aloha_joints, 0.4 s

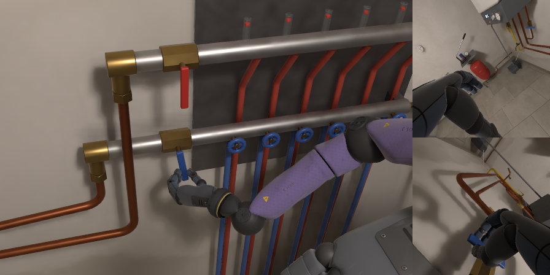R joints 19 57 -44 72 -41 -64 30, 455 -681 810, 0 -100 1, 99 -1 -12, 10, tips 17 28 105, 26 53 106, 7 53 106. L joints 132 1 -81 75 87 -98 74, 475 -57 1290, 0 0 -100, -100 0 0, 83, tips 17 11 104, 26 -92 107, 7 -92 107. Torso joints 335. Camera 641 102 1634, -22 -72 -66, -97 26 3
[2.302, 0.012, -1.419, 1.314, 1.511, -1.711, 1.297, 1.00, 0.017, 0.011, 0.104, 0.026, -0.092, 0.107, 0.007, -0.092, 0.107, 0.336, 0.994, -0.773, 1.253, -0.722, -1.109, 0.528, 0.12, 0.017, 0.028, 0.105, 0.026, 0.053, 0.106, 0.007, 0.053, 0.106, 0.335]

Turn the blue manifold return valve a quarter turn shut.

[2.302, 0.015, -1.418, 1.319, 1.511, -1.712, 1.299, 1.00, 0.017, 0.011, 0.104, 0.026, -0.092, 0.107, 0.007, -0.092, 0.107, 0.366, 0.918, -0.760, 1.142, -0.886, -1.135, 0.738, 0.00, 0.020, 0.054, 0.092, 0.026, 0.034, 0.096, 0.007, 0.043, 0.102, 0.336]
